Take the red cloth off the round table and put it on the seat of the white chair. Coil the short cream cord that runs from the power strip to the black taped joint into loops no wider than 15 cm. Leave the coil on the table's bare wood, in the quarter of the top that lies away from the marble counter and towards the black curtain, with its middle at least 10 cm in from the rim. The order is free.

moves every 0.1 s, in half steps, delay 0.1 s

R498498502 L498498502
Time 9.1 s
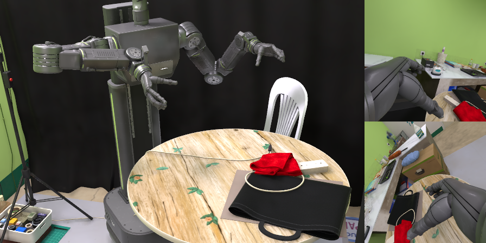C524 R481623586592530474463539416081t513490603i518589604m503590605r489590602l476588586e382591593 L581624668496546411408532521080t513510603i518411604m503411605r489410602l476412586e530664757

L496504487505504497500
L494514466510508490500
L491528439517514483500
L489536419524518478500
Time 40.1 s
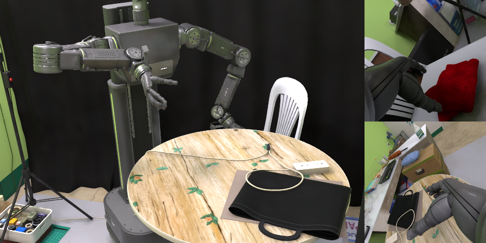C524 R481623586592530474463539416081t513490603i518589604m503590605r489590602l476588586e382591593 L560741715527596493433524570071t513503605i518419606m503419605r490419603l477421590e561636752

L523370466
L530366457
L536368448500504500500
L539372440498508498500
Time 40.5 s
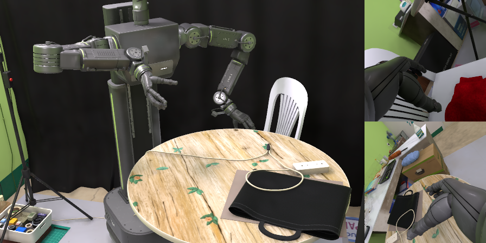C524 R482623586592530474463539416081t513490603i518589604m503590605r489590602l476588586e382591593 L564721709527596493433524570071t513503605i518419606m503419605r490419603l477421590e566617753

L541378430496510497500
L543384422497514495500
L545390419497516495500e490414508
L546394415497518493500
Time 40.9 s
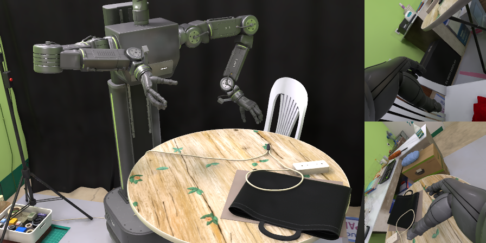C524 R481623586592530474463539416081t513490603i518589604m503590605r489590602l476588586e382591593 L571701698528596491437525574071t513503605i518419606m503419605r490419603l477421590e567600753

L543402419497518493500
L538412428497516493500
L529432444497512495500
hold
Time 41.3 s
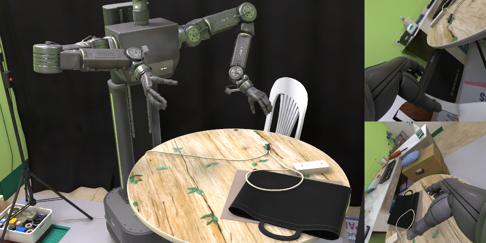C524 R481623586592530474463539416081t513490603i518589604m503590605r489590602l476588586e382591593 L578686685530595488446527579071t513503605i518419606m503419605r490419603l477421590e565591754

L504482487
hold
hold
hold
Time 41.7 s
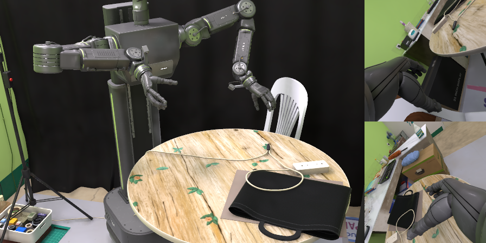C524 R481623586592530474463539416081t513490603i518589604m503590605r489590602l476588586e382591593 L580682682530594486447529580071t513503605i518419606m503419605r490419603l477421590e564590754

hold
Lt500502500i501498500m500499501r500506500l500498499
Lt500505499i501495499m501496500r500526494l501514502
Lt500507499i502493499m502494501r501543475l504538493
Lt500506499i501494499m502493500r502536460l505545471
Lr502519462l503526461
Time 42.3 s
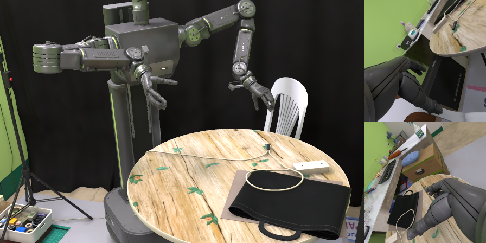C524 R481623586592530474463539416081t513490603i518589604m503590605r489590602l476588586e382591593 L580682682530594486447529580080t513509604i519412605m505413606r490457586l480451588e564590754

Ll501507471
Lr500501493l500499487
Lr500500498l501500498
L500490490500502498500t500492501i500505501m500505500l500500497
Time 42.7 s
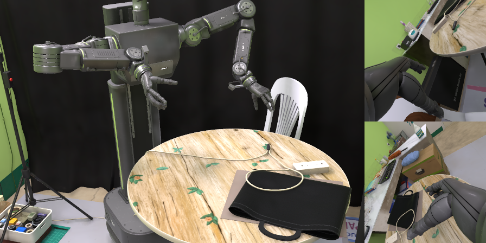C524 R481623586592530474463539416081t513490603i518589604m503590605r489590602l476588586e382591593 L580682682530594486447529580080t513511603i520411604m505410605r492467557l482467552e564590754

L504478468502504498500t500494501
L507460442503506496500t500494501i500505501m500505500r500500499
L509446418505508495500i500504500m500505500
L510434402505512493500t500491501i500504501m500503500
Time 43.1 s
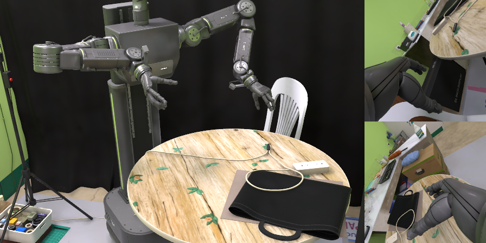C524 R481623586592530474463539416081t513490603i518589604m503590605r489590602l476588586e382591593 L581679676531594487449528582075t513504605i519417606m505416605r492467556l482467550e565591753

L512426390507514493500t500499500i501501500
L513426382507514493500t500495500i500502500m500503500
L513430376507514493500t500503499i500500499m500501500
L509442372508514491500
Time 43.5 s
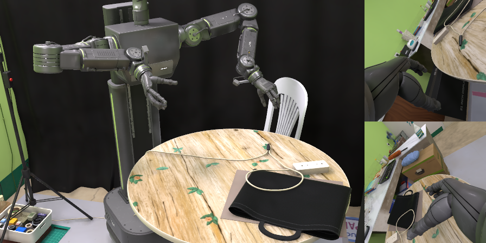C524 R481623586592530474463539416081t513490603i518589604m503590605r489590602l476588586e382591593 L583667658534593489456526586066t513498605i520420606m505420605r492467555l482467550e569602750

L504456367508516491500
L499474362508516491500t500502500
L494490357507516493500
L490500354508516491500
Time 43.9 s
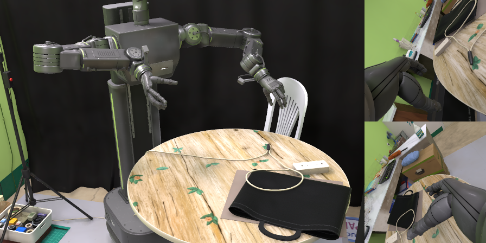C524 R482623586592530474463539416081t513490603i518589604m503590605r489590602l476588586e382591593 L585661633537592490466523591070t513502604i520419605m505419605r492467555l482467550e571630734

L489506352510516492500
L488508353508516489500
L488508353508516489500
L488508353508516489500
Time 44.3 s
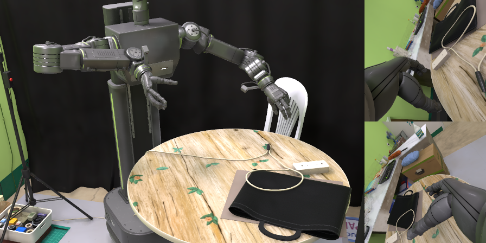C524 R481623586592530474463539416081t513490603i518589604m503590605r489590602l476588586e382591593 L584662612539592492473520594070t513502604i520419605m505419605r492467555l482467550e567642708

L488508353508516489500
L491512358508516491500
L498520367506514491500
L507532385506512491500
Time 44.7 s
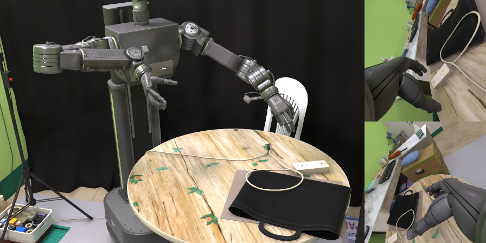C524 R481623586592530474463539416081t513490603i518589604m503590605r489590602l476588586e382591593 L583664586542590493484515597070t513502604i520419605m505419605r492467555l482467550e561642685

L515546409503510492500
L524558435
L532568457501504496500
L535568476501502496500
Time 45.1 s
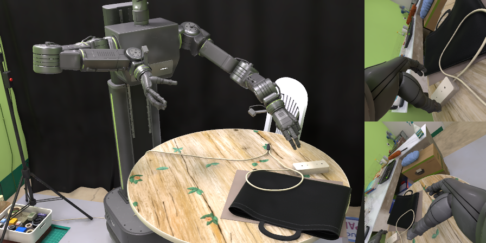C524 R481623586592530474463539416081t513490603i518589604m503590605r489590602l476588586e382591593 L586671573544590493488513598070t513502604i520419605m505419605r492467555l482467550e554640673

L533562488
L525546496
L514528501
hold
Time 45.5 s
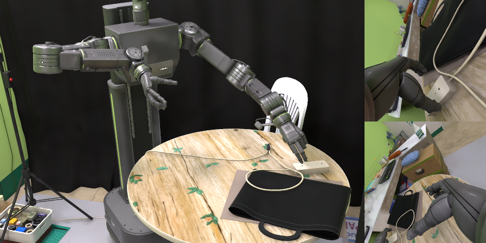C524 R481623586592530474463539416081t513490603i518589604m503590605r489590602l476588586e382591593 L590681571545589493489513599070t513502604i520419605m505419605r492467555l482467550e551640669

hold
hold
hold
L506510501
L512524500
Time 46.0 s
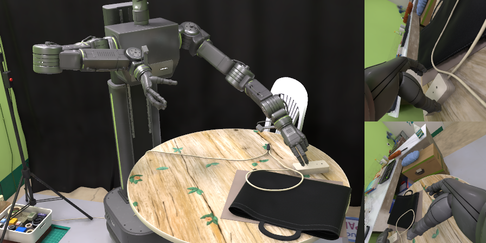C524 R481623586592530474463539416081t513490603i518589604m503590605r489590602l476588586e382591593 L591682571545589493489513599070t513502604i520419605m505419605r492467555l482467550e551640669

L518534499
L521538498
L521536498
L516532499498502500500
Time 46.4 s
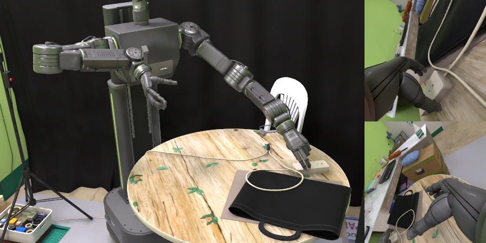C524 R481623586592530474463539416081t513490603i518589604m503590605r489590602l476588586e382591593 L594688570545589493489513599070t513502604i520419605m505419605r492467555l482467550e547639665

L510520502
hold
hold
L499500504
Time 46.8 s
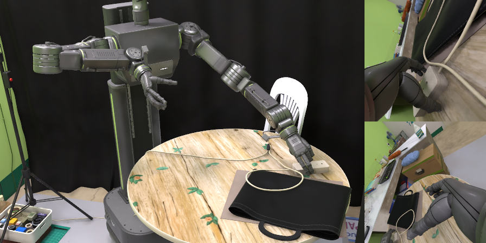C524 R481623586592530474463539416081t513490603i518589604m503590605r489590602l476588586e382591593 L596691570545589492490514599070t513502604i520419605m505419605r492467555l482467550e546638663

hold
hold
hold
Lt500494500i500507500m500506500
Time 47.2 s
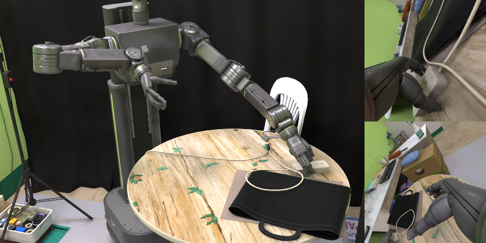C524 R481623586592530474463539416081t513490603i518589604m503590605r489590602l476588586e382591593 L596691570545589492490514599070t512502604i520420605m505419605r492467555l482467550e545637662

R499498504498498502500e502490502 Lt500488500i500512500m500511500
R499498504497496506500e501482504 Lt500488500i500513500m500512500
R499502504494494509500 L497498504t501488500i500513500m500512500
R500506502494490511500e497484506 Lt501489500i500512500m500512500
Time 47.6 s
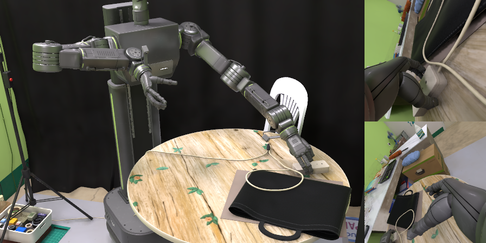C524 R481623587591532475464537414081t513490603i518589604m503590605r489590602l476588586e382589594 L596691570545589492490514599045t512491604i520434605m505433605r492467555l482467550e545638662

R498510500493488515500 Lt501501500i500500501m500509500
R498512498493486517500 Lt501484498i499505499m500505498r500500499
R498514498492486519500 Lt503467492i499513497m500511495r500500498l501500498
R499516496490484523500 Lt504456485i498519494m499517493r500500497
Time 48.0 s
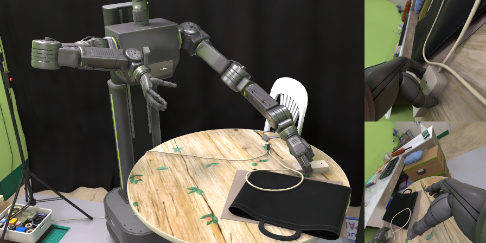C524 R481626586590539480467531411081t513490603i518589604m503590605r489590602l476588586e381587595 L596691570545589492490514599042t512490604i520435605m505435605r492467554l482467549e546638663

R499520496487482524500 Lt504459486i498520495l501500498
R497520493487478526500 Lt504458485i498523494m499521493r500500498l501500498
R497522493487476528500 L497496504r500500498
R495522493485474528500 L493486505r500500498l500500498
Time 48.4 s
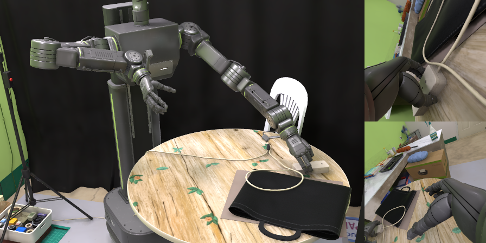C524 R481629585585551487474520405081t513490603i518589604m503590605r489590602l476588586e380587595 L596691570545589492490514599041t512489605i520436605m505435605r492467552l483467547e546638663

R495524493484474530500 L486474510502500500500
R493526493482472529500 L466462518502504500500r500500498l500500498
R491526492482470531500 L446454527500510500500e545524563
R489528492482468531500 L422456537500518500500
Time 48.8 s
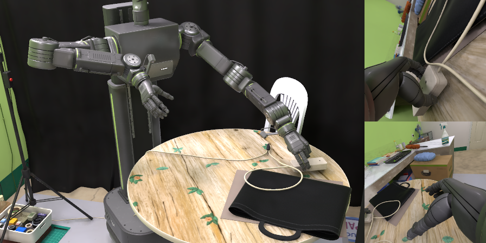C524 R480634584577563495487507401081t513490603i518589604m503590605r489590602l476588586e378587596 L592687571545589492492513599041t512489605i520436605m505435605r492467549l482467544e550641669

R489526492480468531500 L405460542500526500500t504457484r500499499l500499499
R487528492480468531500e483516503 L392470545500534500500
R486528489480466531500e481530503 L386476544500538502500
R484528489478466529500 L382486543500544502500r499499499l500499499
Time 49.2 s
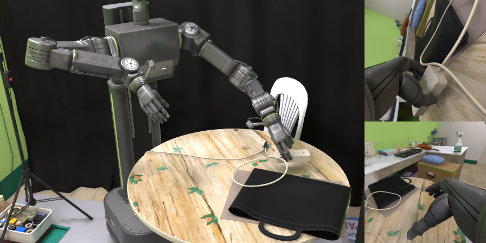C524 R477640582563577501508495400081t513490603i518589604m503590605r489590602l476588586e375589597 L573681578543589483511514598041t512489605i520436605m505435605r492466548l482466544e557645682

R484526487478464529500e479524504 L381494539502546502500
R484528489477464528500e485520503 L384504536502548500500
R482526489477464528500e483516505 L388510532502548500500
R482526489477464526500e483520505 L396514526500550502500i498522494r500499499l500499500
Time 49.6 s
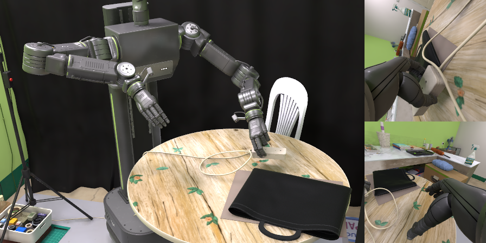C524 R474644580552586502527486405081t513490603i518589604m503590605r489590602l476588586e372592598 L557681583538589474533513593041t512489605i520436605m505435605r491465548l482466543e559647689

R480526486475464526500e485520505 L401516520500550502500
R480524486475464524500e480522507 L410518514500550502500
R480524486475466524500e485520505 L417518509500550502500
R478522486476466522500e486516508 L422518504500550502500
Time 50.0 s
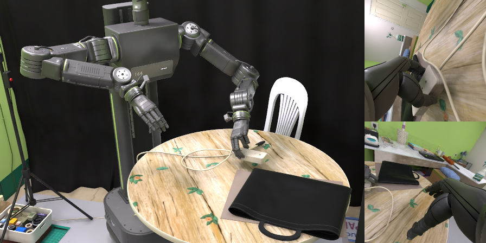C524 R471649578539592499548479415081t513490603i518589604m503590605r489590602l476588586e369596599 L541684585529589465558513581041t512489605i520436605m505435605r491464547l482465543e560647691

R478522486476468520500e486516508 L427518501500550502500
R480520486476468520500e484516507 L433518498500550500500
R480518486476470518500 L440516495500548500500
R480518486477470516500 L451512491500548500500
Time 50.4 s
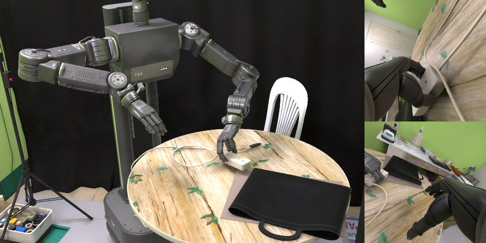C524 R467653575529595493565475429081t513490603i518589604m503590605r489590602l476588586e366598600 L530688585519589458578513562041t512489605i520436605m505435605r491464547l482465543e559647688

R480516488479472516500 L460508487500548502500
R482514489479474514500e489510506 L471504482500548502500
R484514489479476512500e493514505 L475500479500548500500
R486514489482478511500 L479500480500550500500
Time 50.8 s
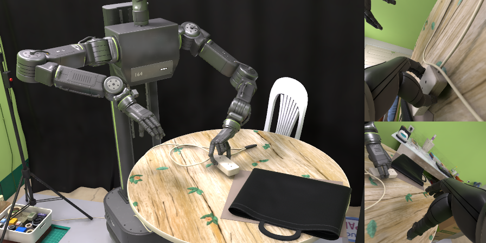C524 R464655572522596485578473443081t513490603i518589604m503590605r489590602l476588586e364599601 L524689582506589455591513539041t512489605i520436605m505435605r491464547l482465543e556646681

R485512491482480511500 L481500480500550500500
R487508492484482509500e491508504 L483498481498550500500
R489506494486484508500e491508504 L483498481498548500500
R491506494489488506500e493506503 L483498481498548500500
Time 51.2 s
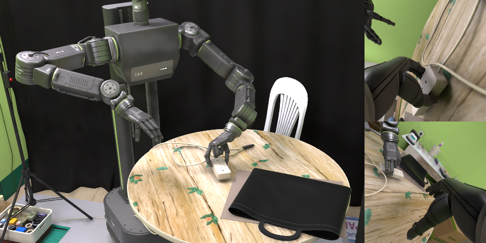C524 R462657570519596478585473454081t513490603i518589604m503590605r489590602l476588586e362601602 L520689578494589455598513512041t512489605i520436605m505435605r491464547l482465543e549644671

R492506497491490506500e496502501 L485500481500546500500
R494502497493492505500e500500500 L488506486500536500500
R496500499 L491512492500524500500
L496510499
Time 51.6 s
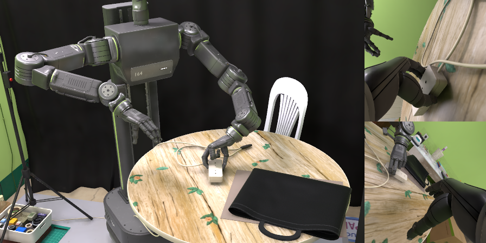C524 R461658569518595475588473460081t513490603i518589604m503590605r489590602l476588586e362601603 L518690575483589458599513490041t512489605i520436605m505435605r491464547l482465543e541641661

hold
hold
hold
hold
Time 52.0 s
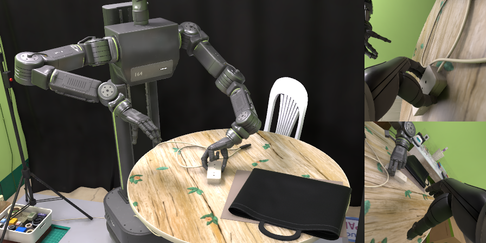C524 R460658569518595475588473460081t513490603i518589604m503590605r489590602l476588586e361601603 L518691575483589458598513488041t512489605i520436605m505435605r491464547l482465543e540640660

hold
hold
R501498504 L501498504
hold
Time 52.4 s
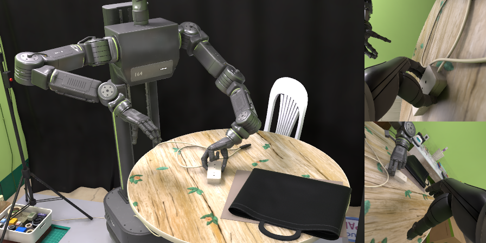C524 R460658569518595475588473460081t513490603i518589604m503590605r489590602l476588586e361601603 L518691575483589458598513488041t512489605i520436605m505435605r491464547l482465543e540640660

hold
hold
hold
hold
hold
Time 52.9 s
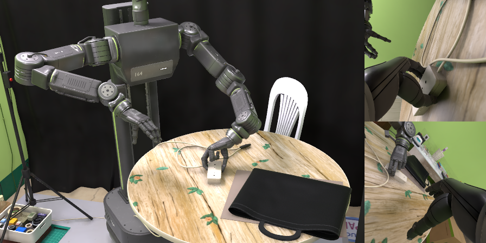C524 R461658569518595475588473460081t513490603i518589604m503590605r489590602l476588586e361601603 L518691575483589458598513488041t512489605i520436605m505435605r491464547l482465543e540641660

hold
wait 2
Lt504464490i498518496m500517495r500499500
Lt501486498i499507499m500507498r500499500
Lt500501500i500499500m500499500r500501500
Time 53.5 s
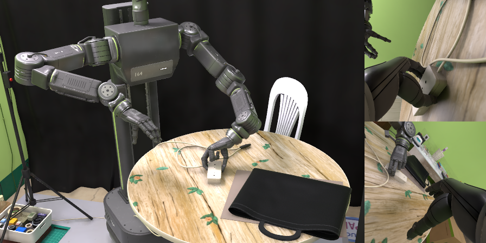C524 R461658569518595475588473460081t513490603i518589604m503590605r489590602l476588586e362601603 L518691575483589458598513488042t512490605i519436605m505435605r491464547l482465543e540641660

Lt500501500r500501500
Lt500501500i500498500m500498500
Lt500501500i500498500m500498500
Lt500504499i500495500m500495500r500500501l500500501
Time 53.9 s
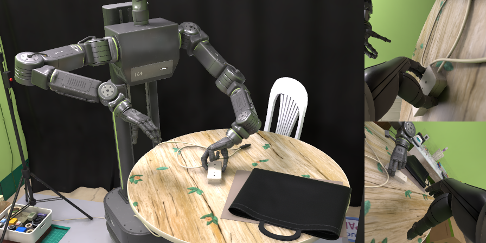C524 R461658569518595475588473460081t513490603i518589604m503590605r489590602l476588586e362601603 L518691575483589458598513488046t512492605i520433605m505433605r492465547l482465543e540641660

Lt501507499i500490500m500491500r500500503l500502502
Lt501506500i500492500r500501503l501503503
Lt501502501i500496500m500496500r500501506l500501503
Lr500501504l500500503
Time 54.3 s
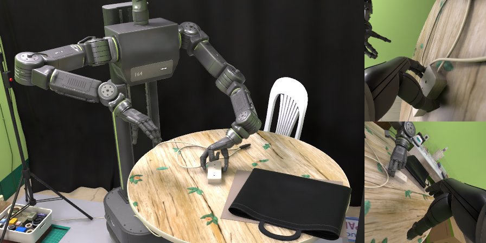C524 R461658569518595475588473460081t513490603i518589604m503590605r489590602l476588586e362601603 L518691575483589458598513488061t512499604i520425605m505424605r492466550l482467545e540641660

Lr500500504l500500502
Lt500498500
L499484504502496502500l500500501
L499468504504488503500l500500501
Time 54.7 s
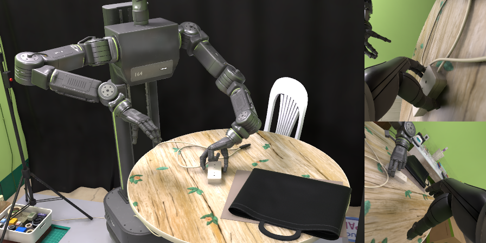C524 R461658569518595475588473460081t513490603i518589604m503590605r489590602l476588586e362601603 L518690575483589458598513489060t512497605i520424605m505424605r492466555l482467548e540641660

L501446506506478503500l501500501
L504434509507470505500l501500501
L508434514509462506500
L513446519511458506500l500500501e553490546
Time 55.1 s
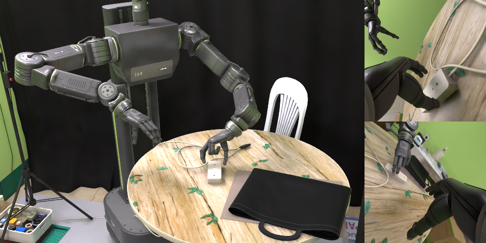C524 R461658569518595475588473460081t513490603i518589604m503590605r489590602l476588586e361601603 L518682576488591459599515504059t512496605i520424605m505424605r492466555l482467549e547640666

L518462526511456508500
L521474530511454508500
L522482533511454508500
L524488533511454508500
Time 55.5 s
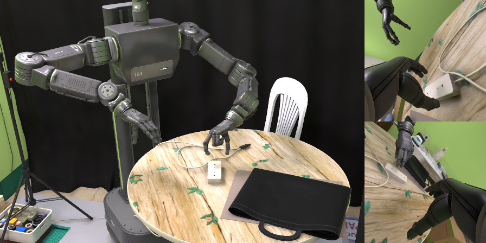C524 R461658569518595475588473460081t513490603i518589604m503590605r489590602l476588586e361601603 L522677580494593463594518530059t512496605i520424605m505424605r492466555l482467550e556639674

L524490533513454508500
L524490533511454508500
L524490533511454508500
L524492535511454508500
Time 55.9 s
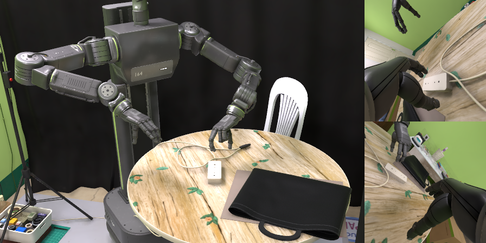C524 R461658569518595475588473460081t513490603i518589604m503590605r489590602l476588586e361601603 L526675585500595468582519554059t512496605i520424605m505424605r492466555l482467550e561638683

L524494533513452508500
L524494533513452506500
L524496533513452506500e520486534
L524498533511454506500
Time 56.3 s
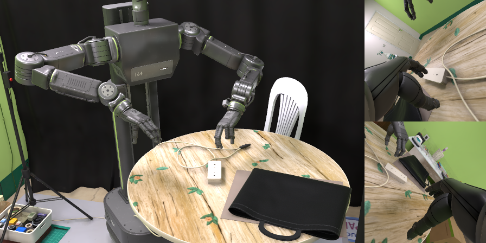C524 R461658569518595475588473460081t513490603i518589604m503590605r489590602l476588586e362601603 L530675591504597475563517575059t512496605i520424605m505424605r492466555l482467550e565637689

L526500533511454508500
L526502533511454508500
L526504533513452508500
L526504533513452506500
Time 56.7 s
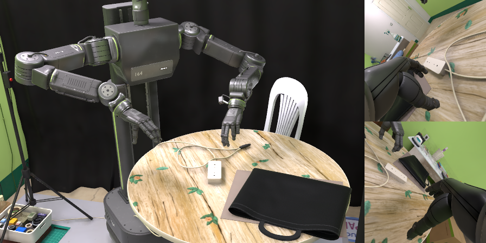C524 R461658569518595475588473460081t513490603i518589604m503590605r489590602l476588586e362601603 L535675596505598483541514590059t512496605i520424605m505424605r492466555l482467550e567636695

L526506533513452506500
L526508533513454506500
L526508533511454506500
L526510533511454506500
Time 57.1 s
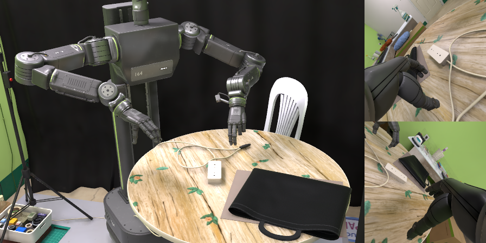C524 R461658569518595475588473460081t513490603i518589604m503590605r489590602l476588586e362601603 L539676602505600491515508599059t512496605i520424605m505424605r492466555l482467550e568637698

L526512533511454506500
L529514532513454506500
L526514533513454506500
L528516534513452506500
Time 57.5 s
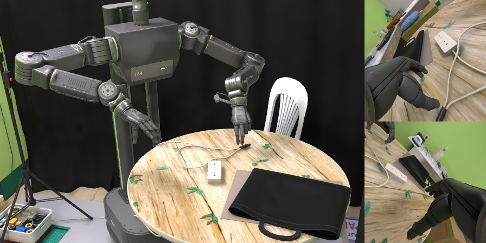C524 R461658569518595475588473460081t513490603i518589604m503590605r489590602l476588586e362601603 L543679607502600499489501599059t512496605i520424605m505424605r492466555l482467550e568639701

L528514534511452506500e502502509
L528516534511452506500e503500507
L526514533511454506500e505492505
L526514533513456506500e506486501
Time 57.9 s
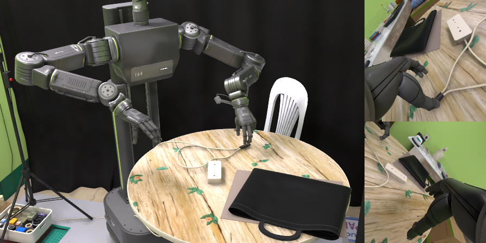C524 R461658569518595475588473460081t513490603i518589604m503590605r489590602l476588586e362601603 L548681613497600505462494592059t512496605i520424605m505424605r492466555l482467550e568639703

L518510524509468504500e506486499
L512506514
hold
hold
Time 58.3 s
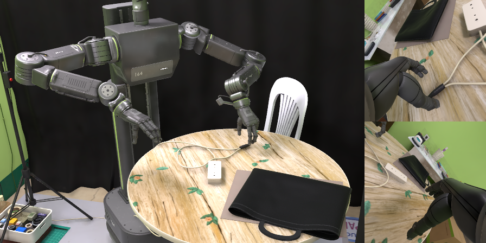C524 R461658569518595475588473460081t513490603i518589604m503590605r489590602l476588586e362601603 L550683616495599509450490586059t512496605i520424605m505424605r492466555l482467550e569637703

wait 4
L498498500
hold
hold
hold
